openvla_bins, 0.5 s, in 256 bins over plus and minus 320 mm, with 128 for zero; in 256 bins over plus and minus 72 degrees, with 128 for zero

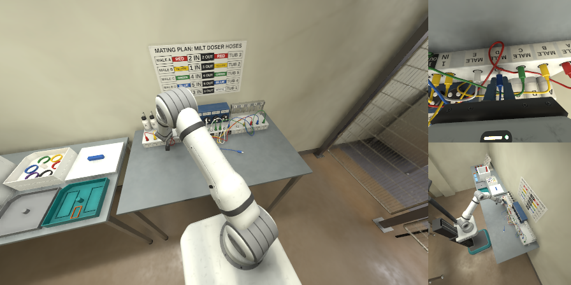R -297 -60 960, -16 -6 98, -98 15 -15, 13. Base. Head -17 47. Camera 747, 0 -68 -73

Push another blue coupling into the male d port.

128 131 131 127 129 128 1 128 128 128 128 128
